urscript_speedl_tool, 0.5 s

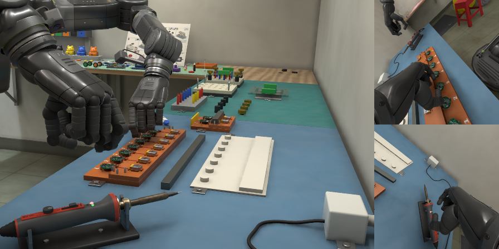R -129 174 513, 0 100 0, 97 0 -23, 13, tips 17 27 107, 17 67 108, 7 43 74, -10 40 66, -21 39 59. L -95 259 893, 0 100 0, 24 0 97, 14, tips 17 -26 107, 17 -68 108, 6 -44 73, -9 -40 66, -22 -40 59. Base. Camera 1066, 1 25 97, 100 -3 0

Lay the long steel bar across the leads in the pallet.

speedl(in_tool([0.000, 0.000, 0.000, 0.00, 0.00, 0.00]), a=5) # right
rq_move(219) # right
set_thumb([0.000, 0.000, 0.000]) # right
set_index([0.000, 0.000, 0.000]) # right
set_middle([0.000, 0.000, 0.000]) # right
set_ring([0.000, 0.000, 0.000]) # right
set_little([0.000, 0.000, 0.000]) # right
speedl(in_tool([0.002, 0.001, -0.093, 0.00, 0.00, 0.00]), a=5) # left
rq_move(217) # left
set_thumb([0.000, 0.000, 0.000]) # left
set_index([0.000, 0.000, 0.000]) # left
set_middle([0.000, 0.000, 0.000]) # left
set_ring([0.000, 0.000, 0.000]) # left
set_little([0.000, 0.001, 0.002]) # left
set_base([0.000, 0.000, 0.000])
